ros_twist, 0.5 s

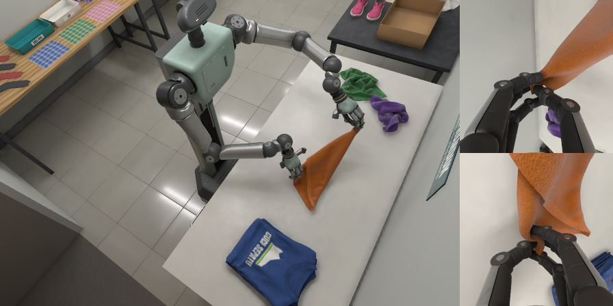R 589 -80 870, 33 -11 -94, 87 -34 35, 2, tips 0 -7 144, 23 -2 144, 0 13 147, -23 -10 141. L 758 187 1088, 70 -12 -70, -69 11 -72, 0, tips 0 3 143, 23 1 142, 0 -15 149, -23 8 141. Base. Camera 873 -751 2266, -39 37 -84, 82 56 -14

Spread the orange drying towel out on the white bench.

right_twist: {linear: {x: -0.017, y: -0.062, z: 0.137}, angular: {x: -0.10, y: -0.25, z: 0.04}}
right_gripper: {position: 0.000}
right_thumb: {thumb_x: 0.000, thumb_y: 0.000, thumb_z: 0.000}
right_index: {index_x: 0.000, index_y: 0.000, index_z: 0.000}
right_middle: {middle_x: 0.000, middle_y: 0.000, middle_z: 0.000}
right_ring: {ring_x: 0.000, ring_y: 0.000, ring_z: 0.000}
left_twist: {linear: {x: -0.008, y: -0.023, z: 0.096}, angular: {x: -0.02, y: -0.08, z: 0.03}}
left_gripper: {position: 0.000}
left_thumb: {thumb_x: 0.000, thumb_y: 0.000, thumb_z: 0.000}
left_index: {index_x: 0.000, index_y: 0.000, index_z: 0.000}
left_middle: {middle_x: 0.000, middle_y: 0.000, middle_z: 0.000}
left_ring: {ring_x: 0.000, ring_y: 0.000, ring_z: 0.000}
cmd_vel: {linear: {x: 0.000, y: 0.000}, angular: {z: 0.000}}
